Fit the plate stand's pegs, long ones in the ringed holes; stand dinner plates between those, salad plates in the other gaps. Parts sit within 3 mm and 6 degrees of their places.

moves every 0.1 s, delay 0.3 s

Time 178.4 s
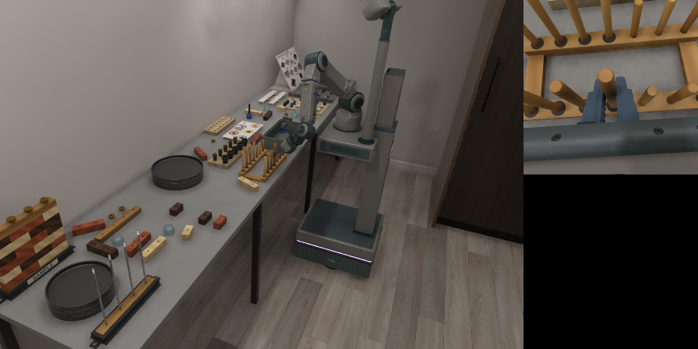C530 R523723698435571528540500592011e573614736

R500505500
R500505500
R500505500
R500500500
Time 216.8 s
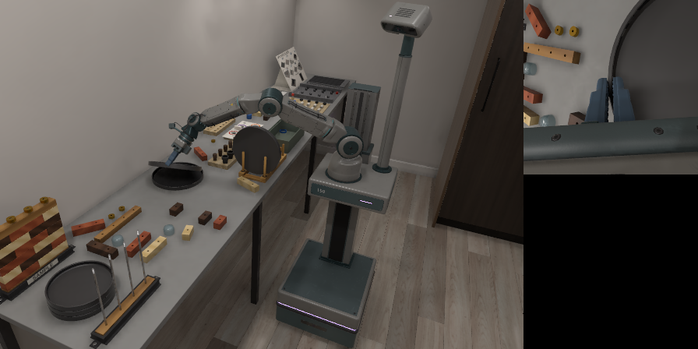C530 R404704639445571457506555583006e517631647

R501473501481500501500
R500476501481500501500
R500478501481500501500
R501481501481500501500
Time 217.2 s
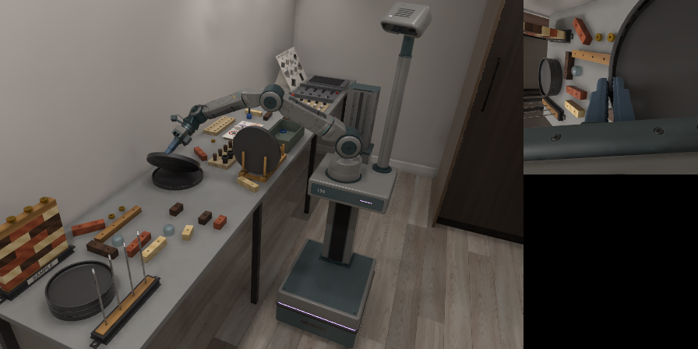C530 R404692639443556439505576565005e518631656

R501481500481500501500
R500474499481500501500
R500464498482500500500
R502451497483500501500
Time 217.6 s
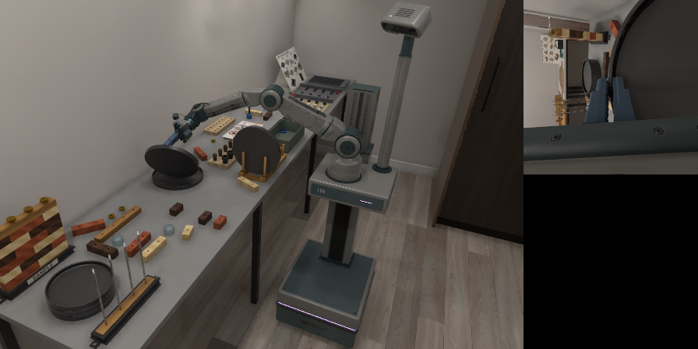C530 R404683640443535426503591542005e518634663

R504442497484500501500
R511440499485501502500e514476509
R519443502486501502500
R531451507491502501500
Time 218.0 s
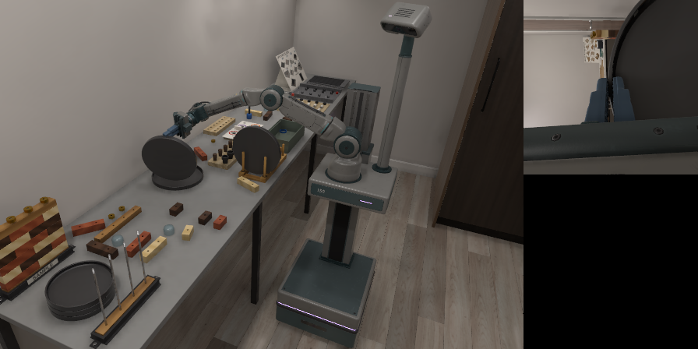C530 R404667639442514420502599516006e520632666

R539459510497503500500
R545467512500504500500
R547472514500504501500
R548475515500503501500
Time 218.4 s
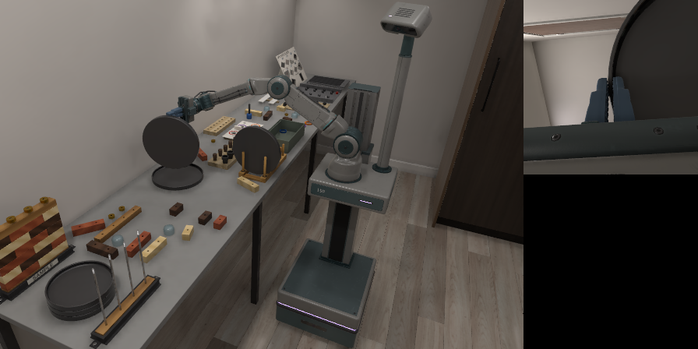C530 R413646640440500420501600500005e533615668

R548474515500503501500
R549474515500503500500
R549474515499504500500
R549474515499504501500
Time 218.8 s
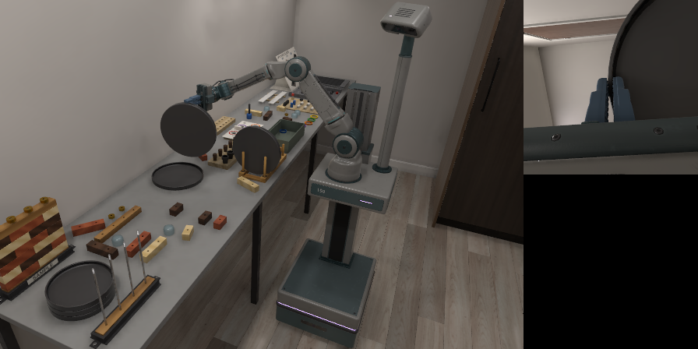C530 R433634646435501424501600500005e551598666

R548474515500504501500
R548475515500503501500
R548475516500503501500
R548475518500503501500
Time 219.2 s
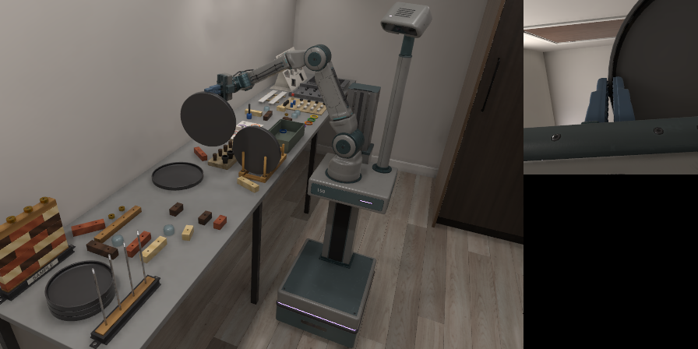C530 R453624651431501428501600500006e570586660

R548475519500504501500
R547476522500504501500
R545478526500504501500
R542481532500504501500
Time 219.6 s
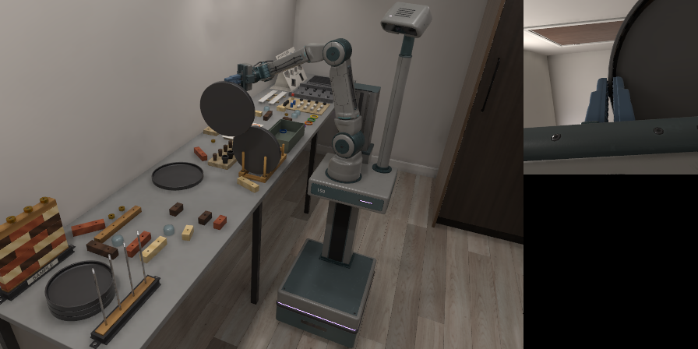C530 R474613657427501431501600500006e587580651

R540484537499504501500
R535488543499505501500
R529493549500505501500
R523501553500505501500
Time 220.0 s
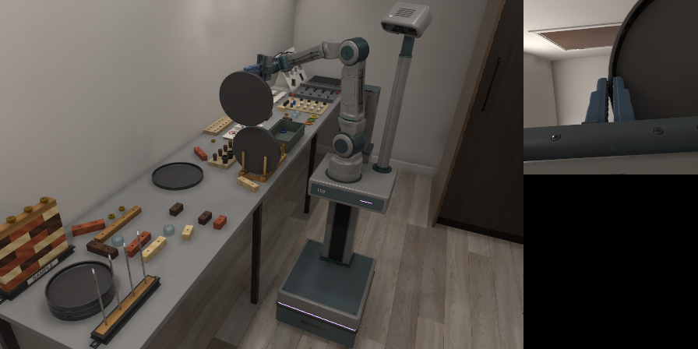C530 R493605668423501436501600501006e597578645

R519511551500505500500
R514528539
R509543523499502501500
R502552506e487505523
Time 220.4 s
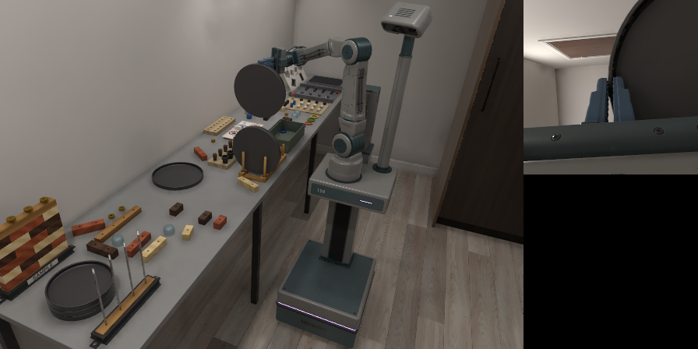C530 R505604687419501441501600501006e596579650

R497553494499499500500e489505520
R496550489
R496546488
R496537490
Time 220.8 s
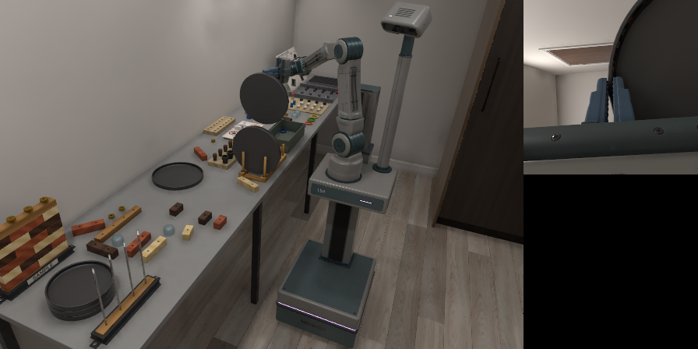C530 R508622694417500444500600500006e590581659

R498527492
R499514495
R500504498
hold
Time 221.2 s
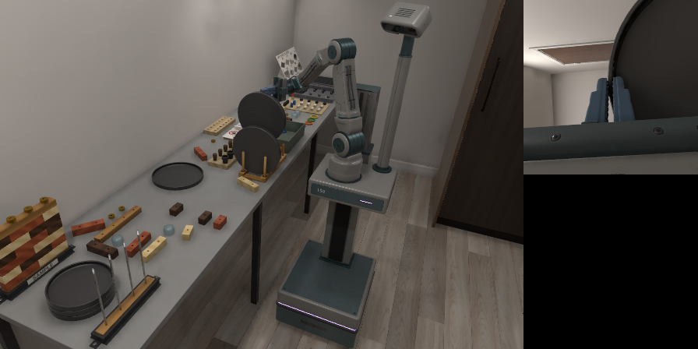C530 R506640690418500443500600500006e585583665

hold
hold
R501498500499500501500
R500503498498498501500
R500510495496496502500
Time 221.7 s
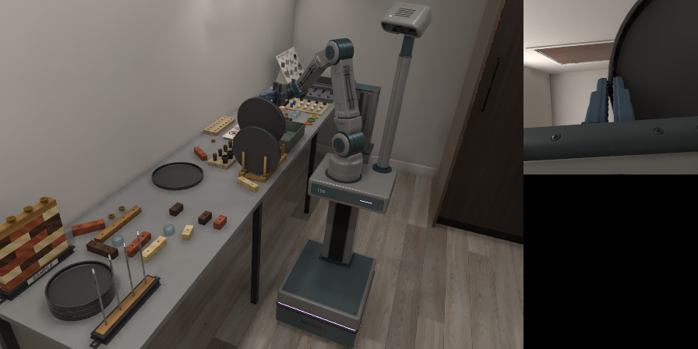C530 R506643689418500443501600500006e585583665

R499522495495495502500
R499535497
R500544499
R501546500e481520531
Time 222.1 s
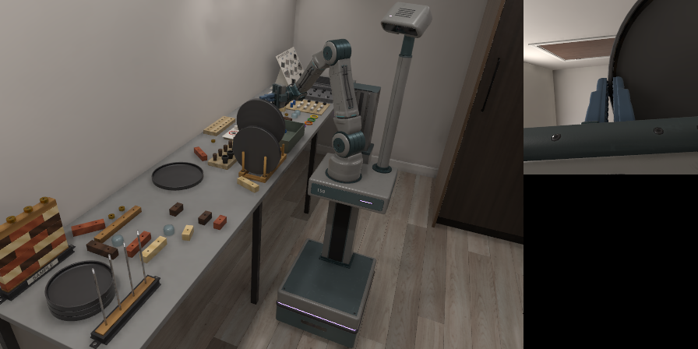C530 R506648688421496439499600496006e581586670

R501542500
R501535500
R500526499
R500516499
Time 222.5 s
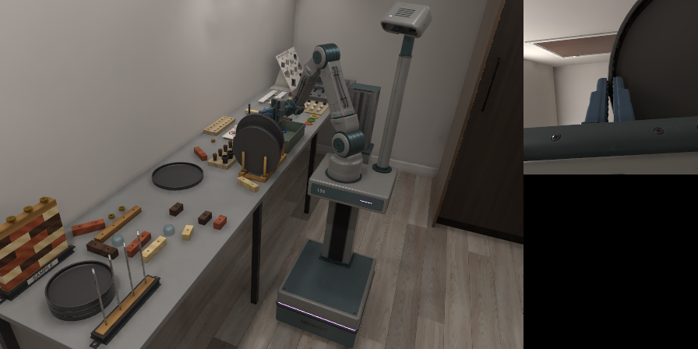C530 R506667688421496439498600495006e573594683

R501508500
hold
hold
R500501499
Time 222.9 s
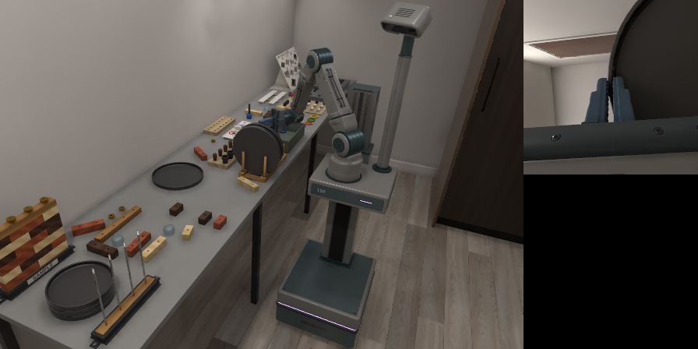C530 R506675688421496439498600495006e569599688

hold
R500499500
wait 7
R500500500500500500523
hold
hold
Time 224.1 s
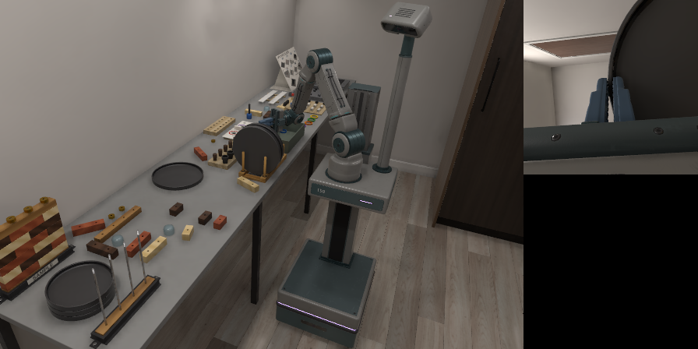C530 R506675688421496439498600495006e569599688

hold
R500500499501500500500
R500501499505500498500
R500502498509500496500
R500502498512500495500
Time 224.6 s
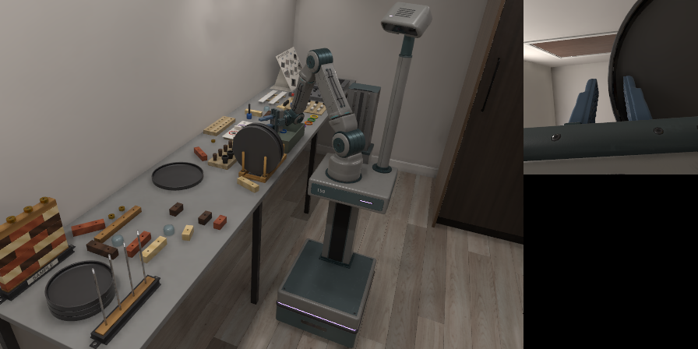C530 R506675688421496439498600495028e569599688

R500502499514500494500
R500501499516500494500
R499501498517500493500
R499501498516500493500
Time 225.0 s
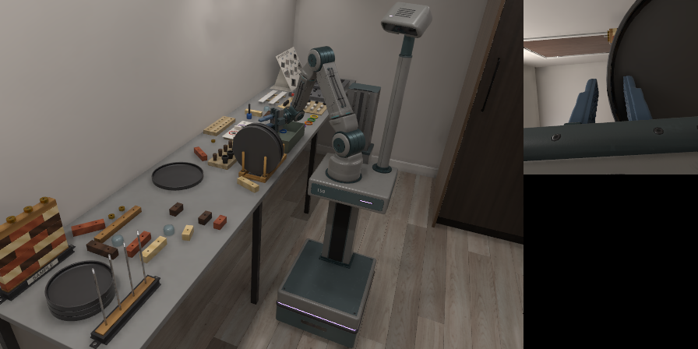C530 R506676687421509439504600509028e571594682

R499501498516500494500
R500502499516500494500
R500502499516500493500
R500502499514500494500
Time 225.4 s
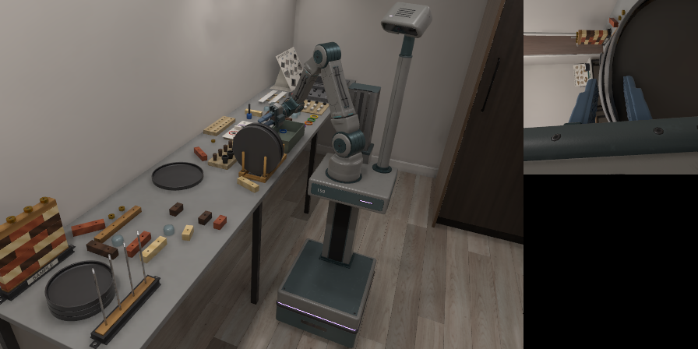C530 R505676687424531443514594531028e576588671

R500501500511500495500
R500501501507500497500
R500500501505500498500
hold
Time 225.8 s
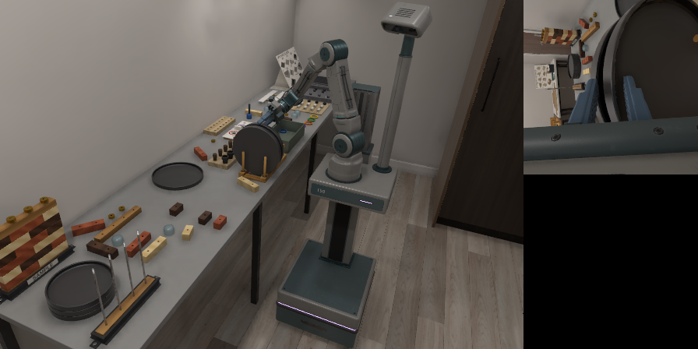C530 R505677686427549452523583551029e580584663

hold
hold
R500500501
hold
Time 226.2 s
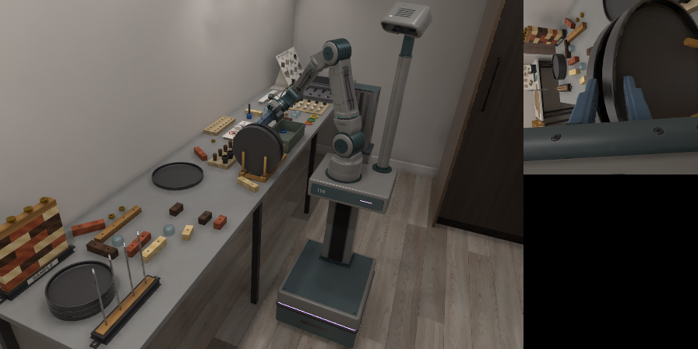C530 R505677686429554455525579555029e581583661

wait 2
R503491507
R506482514
R510478519
R512477520
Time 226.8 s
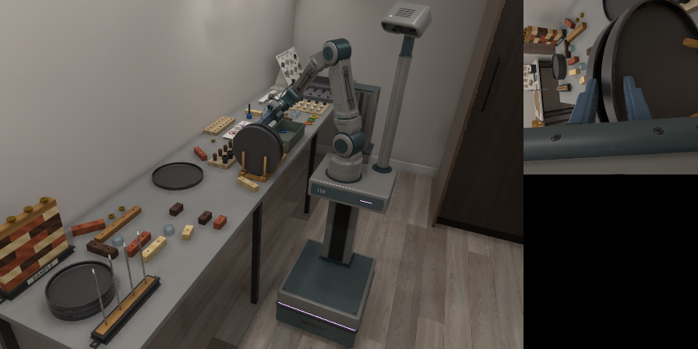C530 R505677687429554455525580555029e582583661

R517473523
R521467525
R520462522500500501500
R516461517
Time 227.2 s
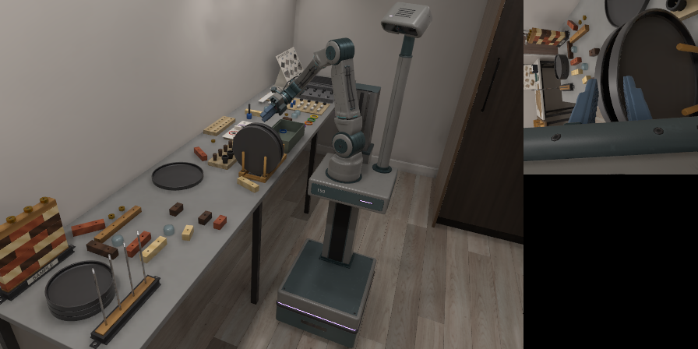C530 R510668695429554455525579555029e586582660

R510465511
R505473505
R501485501
hold
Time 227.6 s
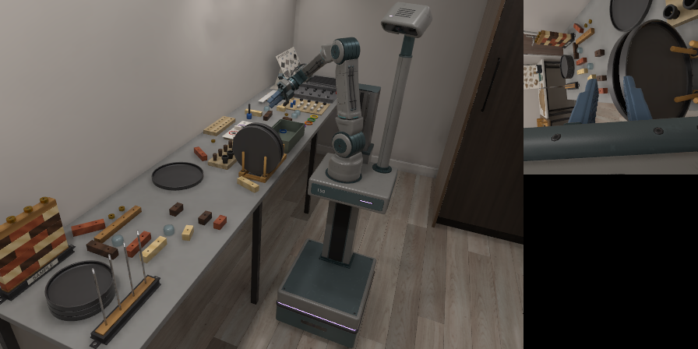C530 R518652703428553455525580555029e591580657

hold
hold
hold
R499500501
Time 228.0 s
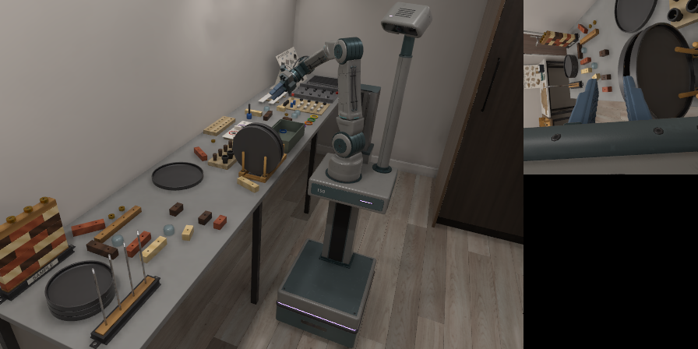C530 R519647704429553455525580555029e592580655

R496501502500500499500
R492502504501500498500
R487503505502499497500
R482503507502499497500
R477504508503499496500
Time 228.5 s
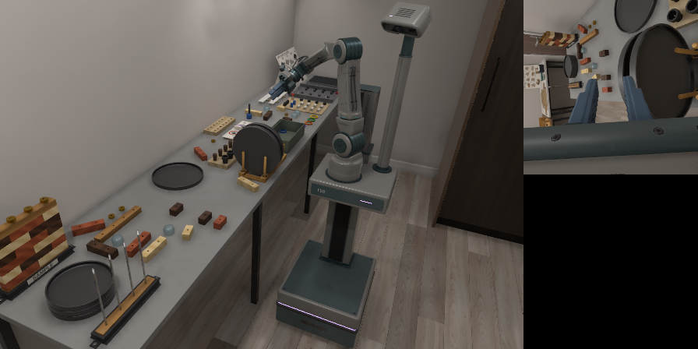C530 R517647705429555455526579556029e591580656

R473506508504499495500e478506507
R468507507505498495500e473507505
R462507506506498494500e470508504
R458507504507498494500e468510502
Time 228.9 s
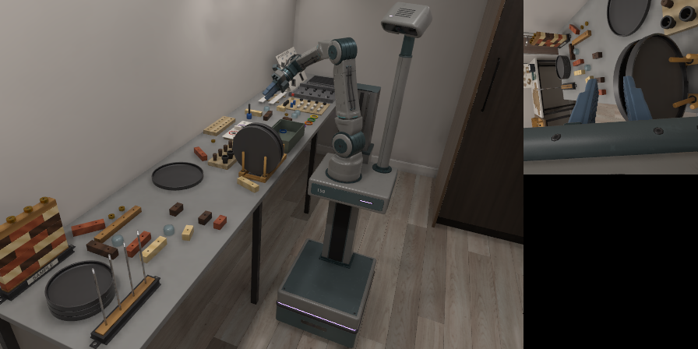C530 R508649708434561456529575559029e584582660

R454508500509498494500e465511497
R449508495510497494500e462513493
R445507489512497494500e461514488
R443506483513496495500e461516483
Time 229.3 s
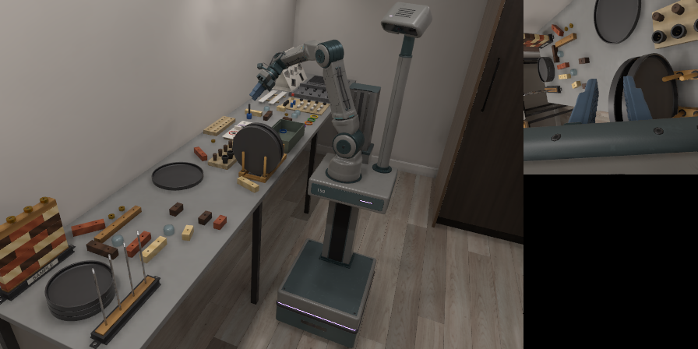C530 R491652711441571461534566568029e570587661

R442503475514496496500e462517477
R441501468515495497500e464518472
R441499460515494498500e467518468
R443498453516494500500e470519465
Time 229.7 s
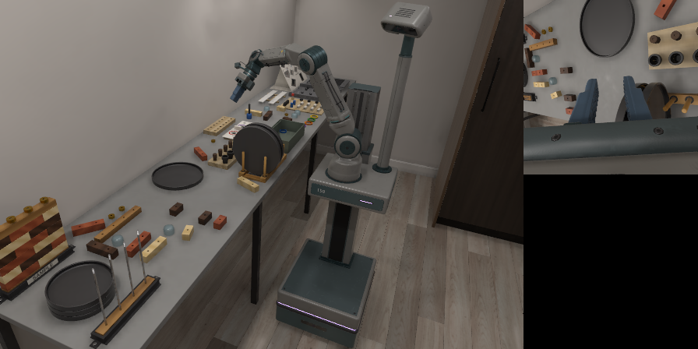C530 R467655705450582471534549580029e553593655

R447496447516493501500e475519462
R451494442515493502500e479519461
R456493439514493503500e483518462
R462494438513492504500e488517463
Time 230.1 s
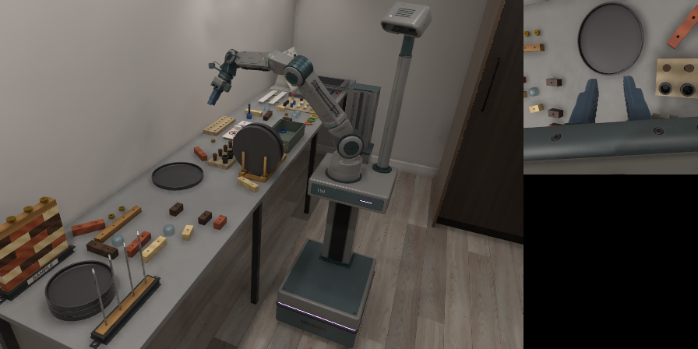C530 R442654686454588486527528592029e540602641

R469493438511492504500e491515465
R474493442509493505500e494513468
R480494449508494504500
R486496457507495503500
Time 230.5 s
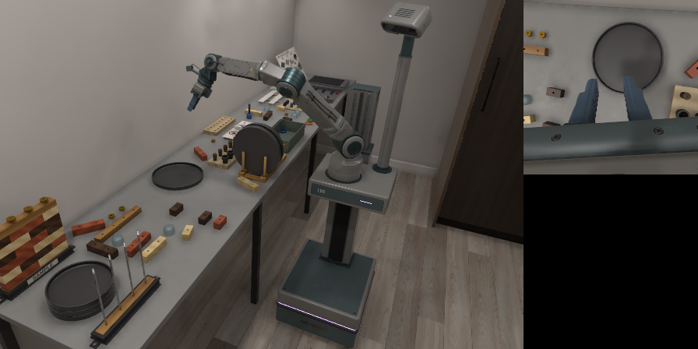C530 R425651661452588498515511598029e533609626

R490496468505496503500
R494497479503497502500
R498499490
hold
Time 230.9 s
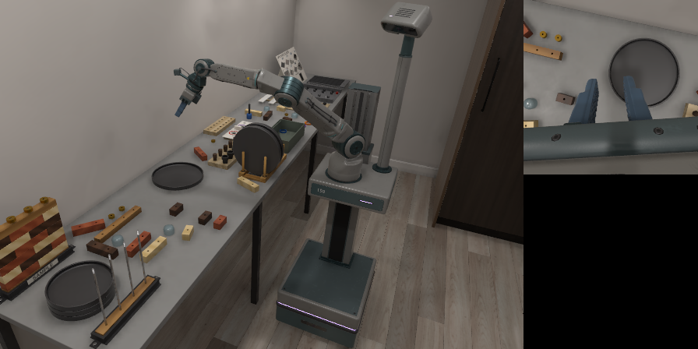C530 R418649642448585503507501600029e532613617

R500500500
hold
hold
R498513500
R495528500
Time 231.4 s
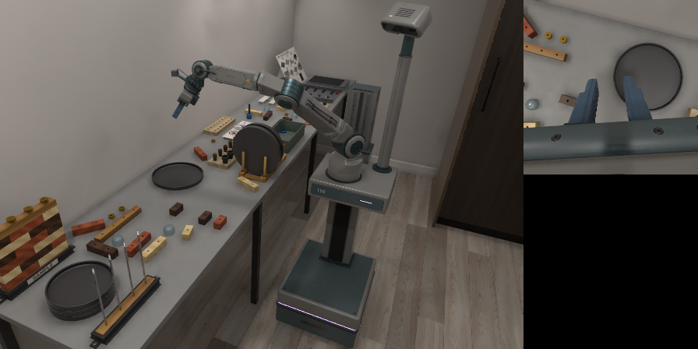C530 R417649640447585503506500600029e532614616

R492541500
R491546500500500501500
R492550500
R492551499
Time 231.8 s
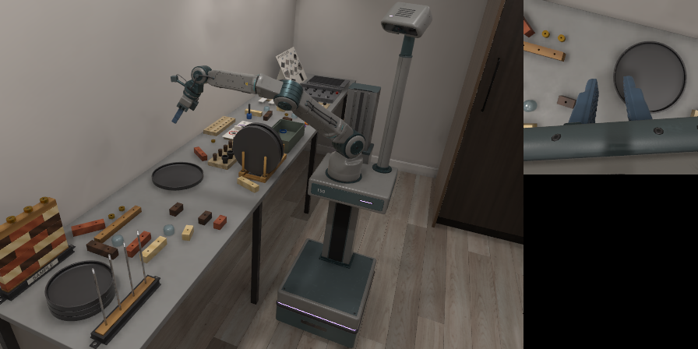C530 R415659640448585503506500600029e530616614

R491551499
R490551500
R491551500
R491551500
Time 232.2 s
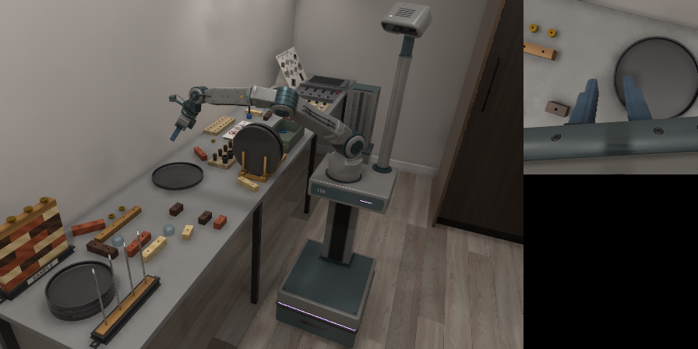C530 R411680640447585503506500600029e526623611

R491550500
R491550500
R493547500
R494543501
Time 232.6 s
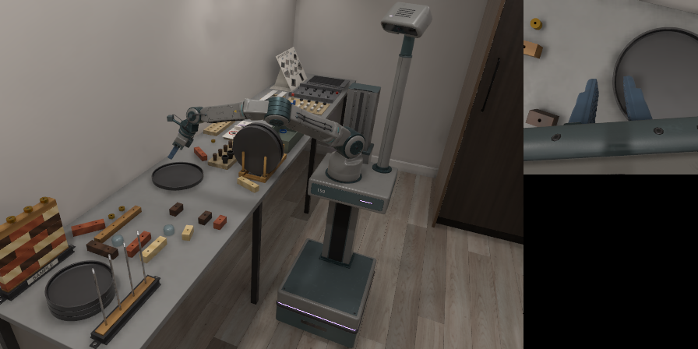C530 R407702640447585503506500600029e520633611

R495538500
R496536499
R497531500
R498526500
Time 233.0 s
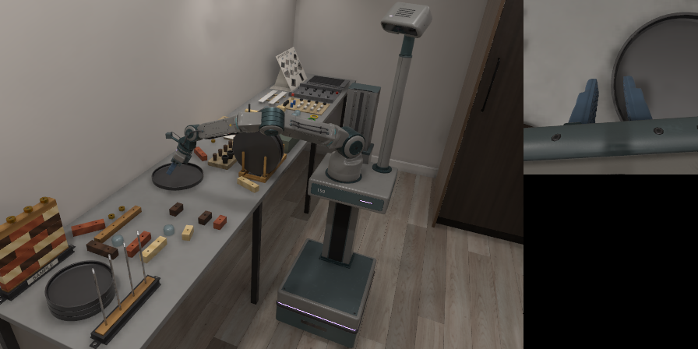C530 R404721640447585503506500600029e515644613

R499514500
hold
hold
hold
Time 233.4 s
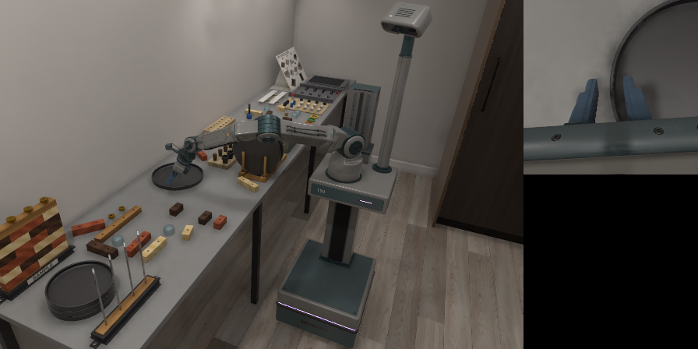C530 R403732640447585503506500600029e513650614

R500500500
R500501500
R501504500
R501506500
R500506500
R500505500
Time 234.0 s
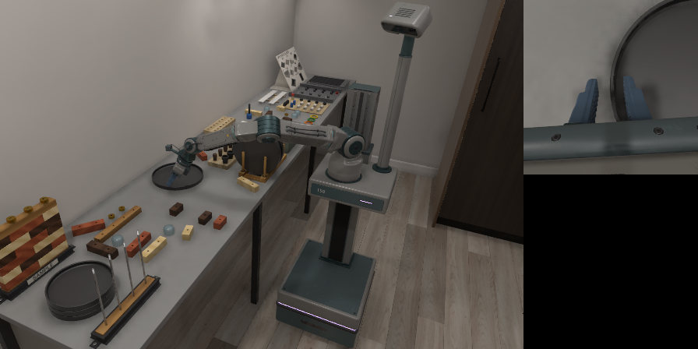C530 R403732640447585503506500600029e513650614

R500505500
R500506500
R500506500
R500506500
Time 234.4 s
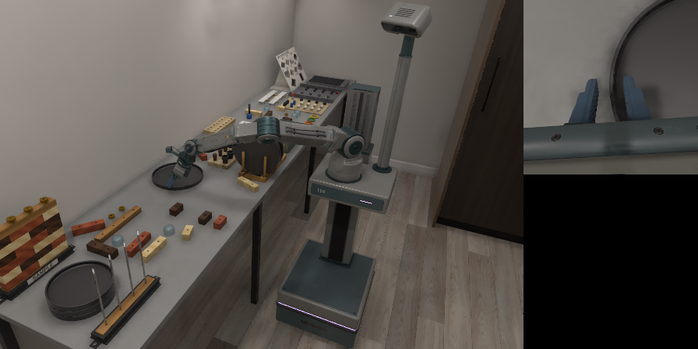C530 R404734640447585503506500600029e513652614

R501506500
R500506500
R500505500
R500505500
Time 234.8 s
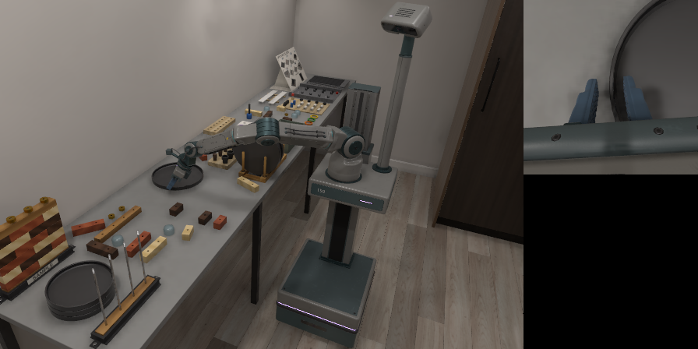C530 R404737640447585503506500600029e512653614

R500505500
R500500500
hold
hold
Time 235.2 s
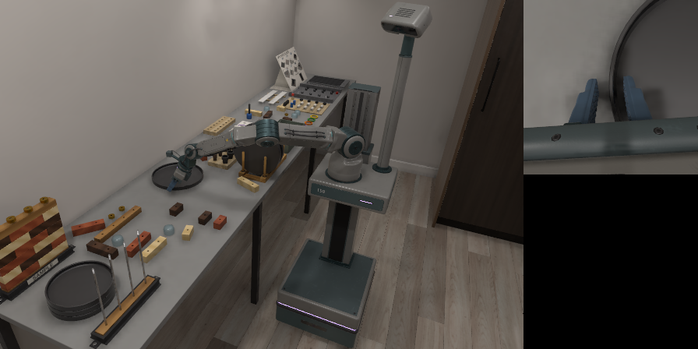C530 R404739640447584503506500600028e512654614

hold
hold
hold
R500500500500500500472
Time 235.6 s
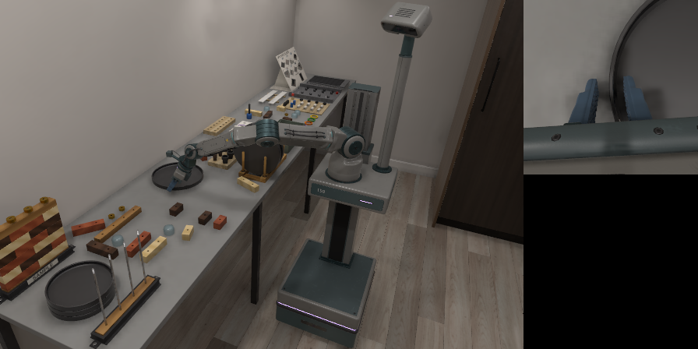C530 R404739640447585503506500600028e512654614

hold
hold
R500500500
R500500500500500500500
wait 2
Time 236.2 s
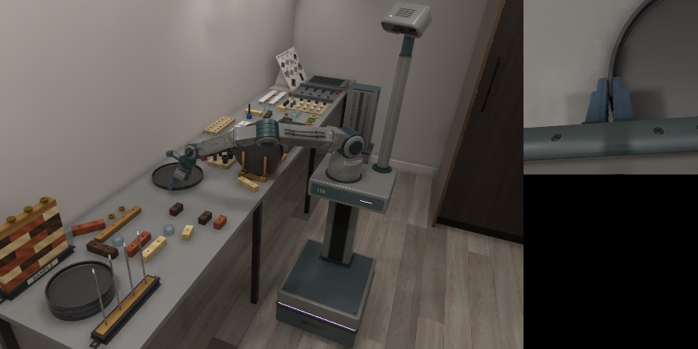C530 R404739640447585504507500600005e512654614

R499494499498499500500
R499488499495499500500
R500482498492499500500
R500480498491499501500
R500477497490499501500
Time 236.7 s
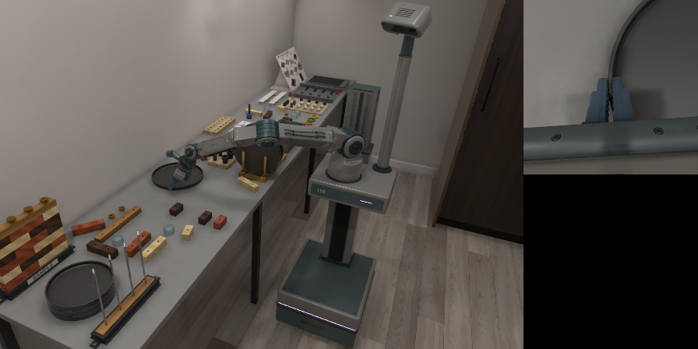C530 R404738640447585502508502600005e512653615

R500473496488499501500
R501465498485499501500
R501461498483499500500
R501460499481500500500
